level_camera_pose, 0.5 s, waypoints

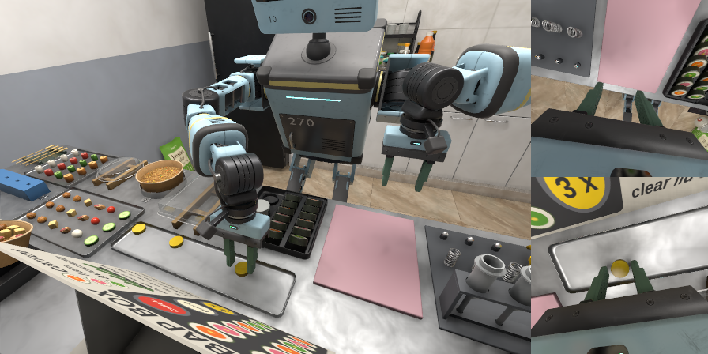R -74 442 350, -7 98 -17, -92 0 40, 40. L 288 325 461, 0 100 1, -92 0 39, 56. Base. Camera 1273, -3 54 84, 100 5 0
R481611338493598483408500540040 L572581365500600501408500539056 B500500500

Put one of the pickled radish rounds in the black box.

R481613338493598483408500540037
